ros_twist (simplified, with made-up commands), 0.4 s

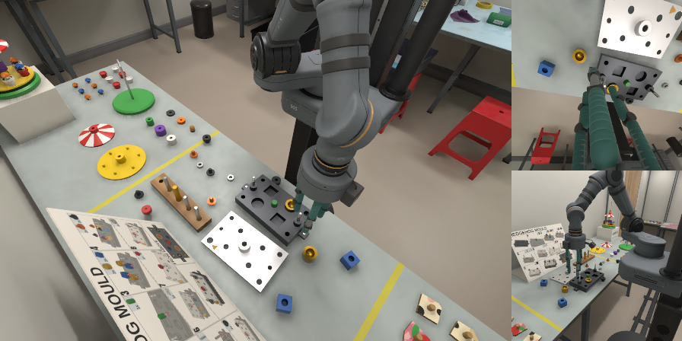R 375 197 117, -1 -1 -100, 84 -54 0, 50. Base. Camera 694 293 657, -48 -41 -78, -67 74 3

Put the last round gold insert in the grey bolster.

twist: {linear: {x: 0.066, y: 0.106, z: -0.118}, angular: {x: 0.00, y: -0.01, z: -0.09}}
gripper: {position: 0.050}
cmd_vel: {linear: {x: 0.000, y: 0.000}, angular: {z: 0.000}}
